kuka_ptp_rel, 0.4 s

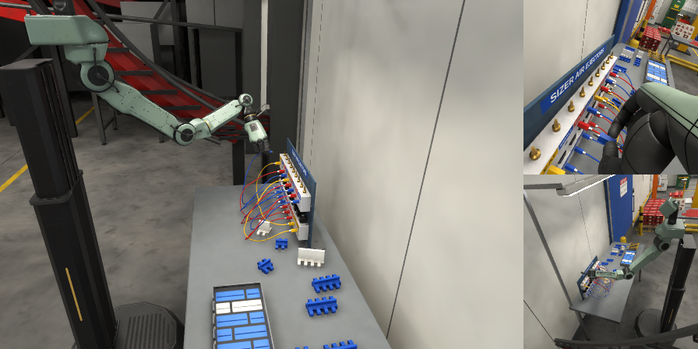R joints -26 43 67 -41 -109 113, 736 163 272, 33 1 -95, -7 -100 -4, 0, tips 22 42 129, 24 67 131, 8 54 76, -13 52 67. Torso joints 826. Base. Camera 387 -1327 885, 19 88 -43, 98 -21 1

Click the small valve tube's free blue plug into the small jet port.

PTP_REL {A1 1.24, A2 4.09, A3 -7.49, A4 0.86, A5 2.42, A6 0.10}
